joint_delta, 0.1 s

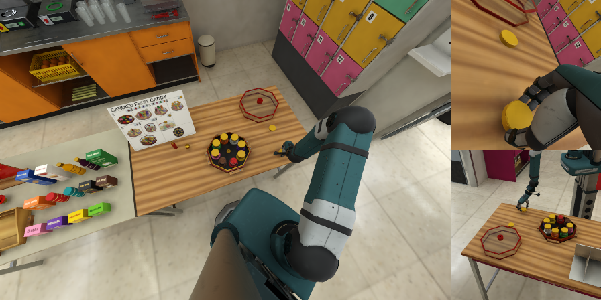R joints -19 64 112 -34 0, 524 175 35, 0 0 -100, 95 33 0, 42, tips 15 18 124, 22 74 125, 4 74 125. Torso joints 819. Base. Head 40 66. Camera -14 212 927, 31 26 -91, 64 -77 0

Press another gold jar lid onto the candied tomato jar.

R486425557517503485t503526494i499483496m501490498 B500500500
